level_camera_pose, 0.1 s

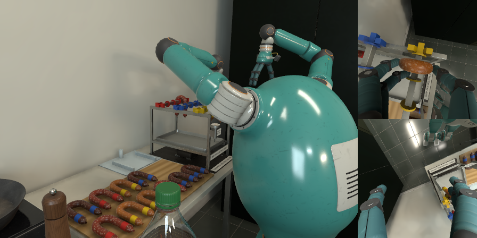R 417 102 1244, 0 100 0, -83 0 -55, 126, tips 0 -75 146, 12 74 147, -12 74 147. L 201 215 1264, 15 88 46, 91 6 -42, 53, tips 0 38 145, 12 -43 147, -12 -22 144. Base. Camera 504, 0 23 97, 100 -1 0
R604525561500600500417500445126t500500500i500500500m500500500 L550554566515588546591506458053t500500500i500500500m500500500 B500500500

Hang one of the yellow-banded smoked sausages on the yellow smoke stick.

R604526561 L550555566515588546591506458038t500483497i500523496
